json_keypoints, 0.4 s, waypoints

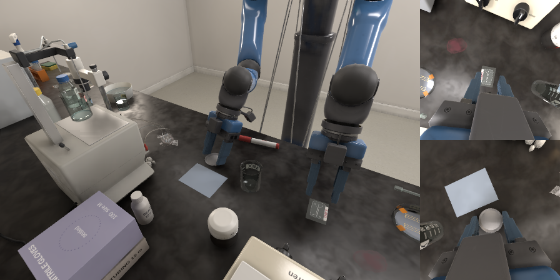R 700 1 20, 43 -10 -90, -23 -97 0, 54. L 709 300 66, 38 7 -92, 17 -99 0, 38. Camera 1088 324 461, -60 -52 -60, -61 79 -7
{"right": {"points": [649.1, 13.0, 128.2, 708.5, 37.0, 20.3, 691.8, -34.8, 20.3]}, "left": {"points": [663.0, 291.0, 176.1, 713.9, 270.7, 65.4, 703.8, 328.3, 65.7]}}

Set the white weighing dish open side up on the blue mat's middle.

{"right": {"points": [665.4, 17.3, 159.5, 724.7, 40.7, 51.5, 708.2, -30.2, 51.7]}, "left": {"points": [663.5, 291.1, 176.8, 714.4, 270.8, 66.1, 704.3, 328.4, 66.3]}}
